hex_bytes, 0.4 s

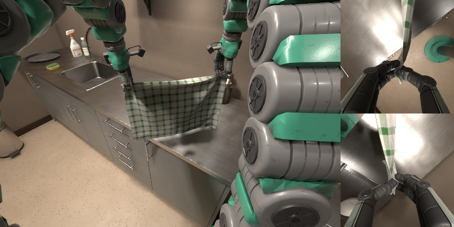R 213 270 611, 2 97 24, -26 -23 94, 0, tips 0 -8 144, 12 3 146, -12 3 145. L -155 272 513, 3 97 26, 26 24 -94, 0, tips 0 8 144, 12 -2 145, -12 -3 146. Camera 593, 0 63 78, 100 0 0

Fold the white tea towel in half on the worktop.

9F042765785F832B96FF08008008008008008008008008006A96BC7888E2805B93FFF800800800800800800800800800
